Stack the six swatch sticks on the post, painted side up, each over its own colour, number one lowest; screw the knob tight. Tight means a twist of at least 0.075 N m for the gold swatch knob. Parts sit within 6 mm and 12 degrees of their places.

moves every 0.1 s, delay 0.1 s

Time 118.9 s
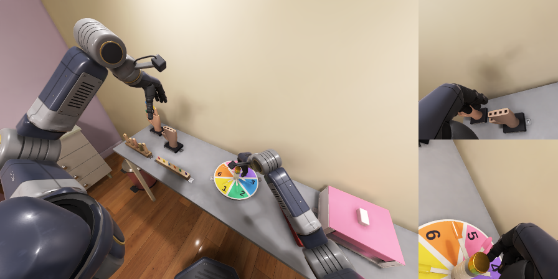C543 R534640347500600499486501599022t515522624i514574626m507544574r490540566l478539559e574621261 L448564360500600500487500401096t515512623i521394624m504394625r487393622l472396602e390558301

R487500511i501497499
R484500502
R483499499i500499500
R486499498
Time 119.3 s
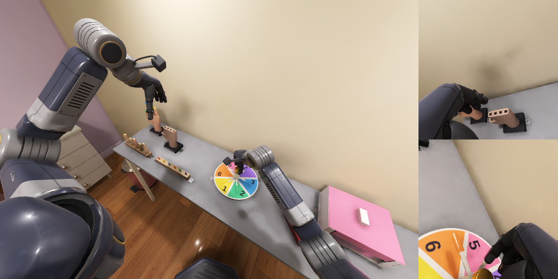C543 R527640350500600499486501599024t514518624i515572625m507544574r490540566l478539559e572619265 L448564360500600500487500401096t515512623i521394624m504394625r487393622l472396602e390558301

R496498490t502505500e502502496
R506498482
R513498487t500501500
R516499495
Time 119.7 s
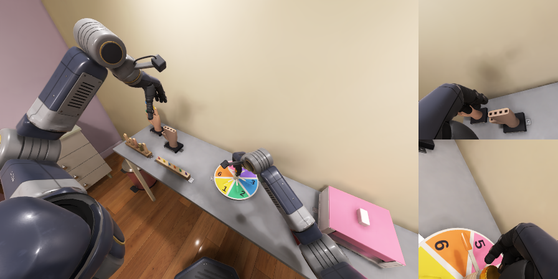C543 R528640346500600500486500599020t516523624i515573626m507544574r490540566l478539559e573621261 L448564360500600500487500401096t515512623i521394624m504394625r487393622l472396602e391558301

R518500498t500499500
R516500499t500499500
R506501508i500495499
R495501516
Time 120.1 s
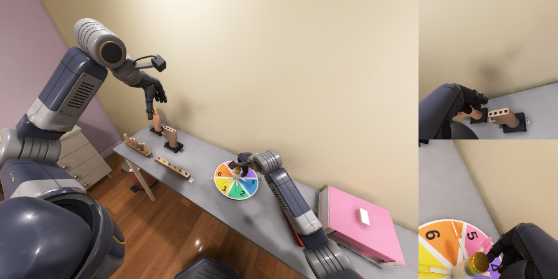C543 R534640347500600499486501599021t515522624i515572625m507544574r490540566l478539559e575621261 L448564360500600500487500401096t515512623i521394624m504394625r487393622l472396602e390558301

R488500511i500499500
R485500502i500501500
R483499499
R485499498t502504500
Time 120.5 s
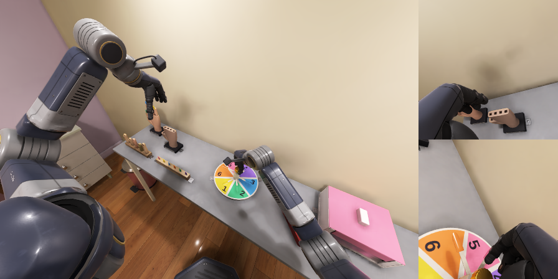C543 R527640350500600499486501599024t514518625i515571625m507544574r490540566l478539559e572619265 L448564360500600500487500401096t515512623i521394624m504394625r487393622l472396602e390558301

R495499490t502505500
R506498482
R514498487t500501500
R517499495t499499500
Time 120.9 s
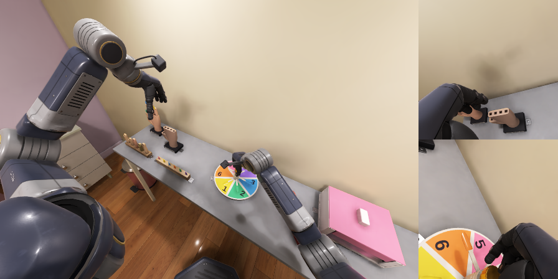C543 R528640346500600500486500599021t516523625i515573625m507544574r490540566l478539559e573622261 L448564360500600500487500401096t515512623i521394624m504394625r487393622l472396602e391558301

R518500498i500498500e508499495
R515500499
R505501508i500495500
R495501516
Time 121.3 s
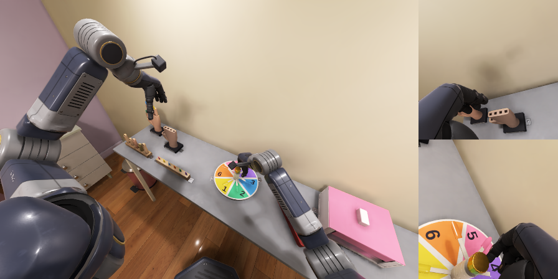C543 R534640347500600499486501599021t515522625i515572625m507544574r490540566l478539559e575621261 L448564360500600500487500401096t515512623i521394624m504394625r487393622l472396602e390559301

R488500511i500499500
R485500502
R484499499i500501500
R485499498t503504499
